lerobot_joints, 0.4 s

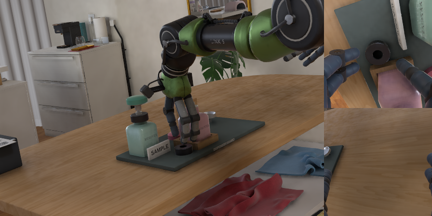R joints 35 5 77 72 -102 21, 546 -294 132, 72 42 -55, 35 -91 -24, 126, tips 0 -75 146, 12 74 147, -12 74 147. L joints -2 -6 96 9 -51 167, 490 191 59, 0 0 -100, 98 -22 0, 50, tips 0 34 146, 12 -33 146, -12 -33 147. Torso joints 815. Base. Camera -446 903 407, 79 -56 -23, -60 -79 -14
{"right_j1.pos": 35.3, "right_j2.pos": 4.7, "right_j3.pos": 76.8, "right_j4.pos": 72.0, "right_j5.pos": -102.4, "right_j6.pos": 20.9, "right_grip.pos": 100, "right_thumb_x.pos": 0.0, "right_thumb_y.pos": -74.8, "right_thumb_z.pos": 145.6, "right_index_x.pos": 11.5, "right_index_y.pos": 73.6, "right_index_z.pos": 146.7, "right_middle_x.pos": -11.5, "right_middle_y.pos": 73.6, "right_middle_z.pos": 146.7, "left_j1.pos": -2.3, "left_j2.pos": -6.2, "left_j3.pos": 96.3, "left_j4.pos": 8.6, "left_j5.pos": -50.7, "left_j6.pos": 166.5, "left_grip.pos": 39, "left_thumb_x.pos": 0.0, "left_thumb_y.pos": 33.9, "left_thumb_z.pos": 145.7, "left_index_x.pos": 11.5, "left_index_y.pos": -32.8, "left_index_z.pos": 146.4, "left_middle_x.pos": -11.5, "left_middle_y.pos": -33.2, "left_middle_z.pos": 146.8, "t1.pos": 815.0, "forward.pos": 0.0, "left.pos": 0.0, "turn_left.pos": 0.0}

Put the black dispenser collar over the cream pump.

{"right_j1.pos": 35.3, "right_j2.pos": 4.7, "right_j3.pos": 76.7, "right_j4.pos": 72.0, "right_j5.pos": -102.4, "right_j6.pos": 20.9, "right_grip.pos": 100, "right_thumb_x.pos": 0.0, "right_thumb_y.pos": -74.8, "right_thumb_z.pos": 145.6, "right_index_x.pos": 11.5, "right_index_y.pos": 73.6, "right_index_z.pos": 146.8, "right_middle_x.pos": -11.5, "right_middle_y.pos": 73.6, "right_middle_z.pos": 146.8, "left_j1.pos": -2.4, "left_j2.pos": -5.9, "left_j3.pos": 93.3, "left_j4.pos": 8.8, "left_j5.pos": -47.9, "left_j6.pos": 166.1, "left_grip.pos": 40, "left_thumb_x.pos": 0.0, "left_thumb_y.pos": 33.6, "left_thumb_z.pos": 145.5, "left_index_x.pos": 11.5, "left_index_y.pos": -32.9, "left_index_z.pos": 146.3, "left_middle_x.pos": -11.5, "left_middle_y.pos": -33.5, "left_middle_z.pos": 146.7, "t1.pos": 815.0, "forward.pos": 0.1, "left.pos": 0.1, "turn_left.pos": 0.0}
